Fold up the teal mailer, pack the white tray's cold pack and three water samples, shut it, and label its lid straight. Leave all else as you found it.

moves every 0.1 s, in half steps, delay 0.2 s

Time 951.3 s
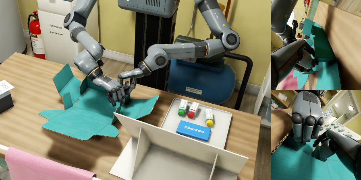C540 R487735511523593471581465453006t517531623i525563625m506543572r487541562e431703619 L493736526478583449597515482000t512461623i524452623m506455563r486457556e608699579

R496500497502502498500t500496500i500504500
R490484500509508491500
R481468503517516482500t500496500i500503500
R479458505522520477500t500496500i500504500
R479460505522522475500
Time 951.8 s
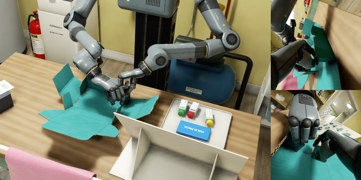C540 R486733512526593474577464448011t517527623i525566624m506543575r487541566e431703620 L493736526478583450597515482000t512461623i524452623m506455563r486457556e608699579

R477464506522522477500t500495500i500505500e483498516
R474470510522520477500i500503500
R465478515520520477500t500494500i500505500
R460490520520520475500t500497500i500503500
R454496521522520475500t500495500i500505500
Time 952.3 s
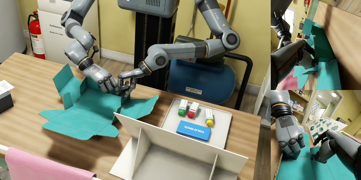C540 R480722516542589485556461427020t517521623i526572625m506543575r487541567e427703624 L493736526478583450597515482000t512461623i524452623m506455563r486457556e608699579

R452498523522520477500t500497500i500503500
R453498525522520477500t500494500i500505500
R453498525522520477500t500497500i500502500
R454498523522520477500t500494500i500505500
R454498523522520477500
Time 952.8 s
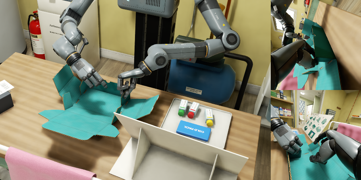C540 R469720524559580492532467411030t516514623i526578625m506543575r487541567e423705634 L493736526478583450597515482000t512461623i524452623m506455563r486457556e608699579

R456496521522520477500
R458494520520520477500
R459496516520520475500
R460500508522520475500
R464508494522520477500
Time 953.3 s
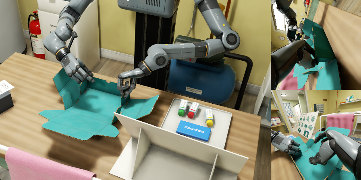C540 R457717531574567493508481402036t516510623i527582625m506543575r487541567e421707644 L493736526478583449597515482000t512461623i524452623m506455563r486457556e608699579

R468516483522520477500
R470520473522520477500
R473522467522520477500
R473524465522522477500
R473524465522522477500
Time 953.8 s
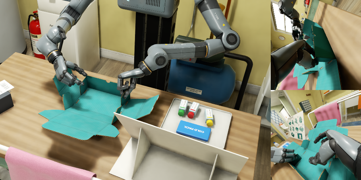C540 R449719528586550490487502401037t516510623i527582625m506543575r487541567e421707646 L493736526478583449597515482000t512461623i524452623m506455563r486457556e608699579

R473524465520522477500
R473524465520520479500
R473524463522520477500
R473526465522520477500
R482538475517516482500
